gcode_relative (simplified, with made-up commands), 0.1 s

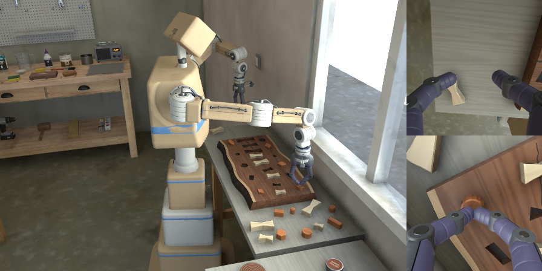R 507 -246 75, 0 0 -100, -96 27 0, 0, tips 0 -7 145, 0 6 146. L 299 400 166, 0 0 -100, 34 -94 0, 40, tips 0 29 146, 0 -28 147. Base. Camera 125 -1605 996, -2 89 -45, 100 0 -4

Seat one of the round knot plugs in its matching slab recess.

T1 G91 G1 X0.1 Y-0.1 Z-0.3 A0.0 B0.0 C-10.2 S0.0
T2 G91 G1 X0.0 Y0.0 Z0.0 A0.0 B0.0 C0.0 S40.2
